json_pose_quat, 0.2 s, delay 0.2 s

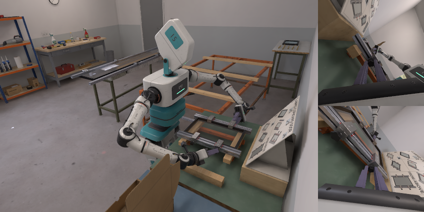R 479 -191 98, 30 91 -29, 70 0 72, 23. L 480 174 96, 1 -100 0, -38 -1 93, 23. Base. Camera 772 -1075 880, -53 71 -47, 81 58 -5
{"right": {"position": [0.479, -0.191, 0.098], "rotation": [0.118, -0.400, -0.698, -0.582], "gripper": 0.023}, "left": {"position": [0.480, 0.174, 0.096], "rotation": [0.692, 0.695, -0.134, 0.138], "gripper": 0.023}, "base": [0.000, 0.000, 0.000]}

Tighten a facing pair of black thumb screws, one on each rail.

{"right": {"position": [0.481, -0.190, 0.098], "rotation": [0.324, -0.553, -0.633, -0.435], "gripper": 0.017}, "left": {"position": [0.479, 0.175, 0.095], "rotation": [0.621, 0.624, -0.332, 0.338], "gripper": 0.018}}
